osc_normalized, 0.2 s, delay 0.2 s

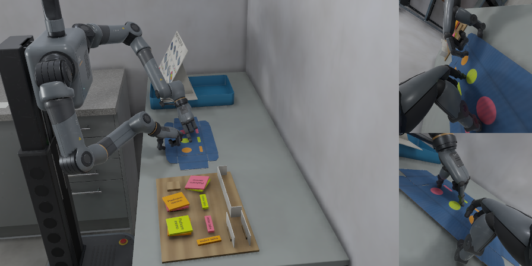R 439 34 18, 11 20 -97, 96 24 16, 36, tips 17 10 112, 27 80 112, 6 44 74, -13 40 67. L 529 151 15, 31 2 -95, -11 99 -1, 71, tips 17 12 121, 29 -108 123, 6 -44 75, -13 -40 67. Base. Camera 454 -1511 909, 6 88 -47, 100 -8 -3

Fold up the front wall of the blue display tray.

[0.045, 0.000, 0.062, 0.000, 0.000, 0.000, 0.44, 0.000, 0.000, 0.000, 0.000, 0.000, 0.000, 0.000, 0.000, 0.000, 0.000, 0.000, 0.000, 0.001, -0.002, -0.003, 0.000, 0.000, 0.000, -0.17, 0.000, 0.000, 0.000, 0.000, 0.000, 0.000, 0.000, 0.000, 0.000, 0.000, 0.000, 0.000, 0.000, 0.000, -0.001]
